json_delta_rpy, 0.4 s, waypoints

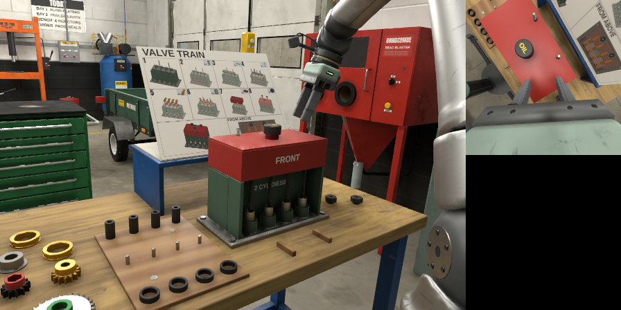R 537 -233 252, 17 28 -94, 89 -46 3, 51. Base. Camera -55 367 366, 80 -54 -26, -55 -83 4

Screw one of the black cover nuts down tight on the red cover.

{"arm": {"position": {"x": 3.3, "y": -88.4, "z": -39.0}, "rotation": {"roll": -7.8, "pitch": 2.8, "yaw": 6.2}, "grip": 0.44}, "base": {"forward": 0.0, "left": -0.1, "turn_left": 0.0}}
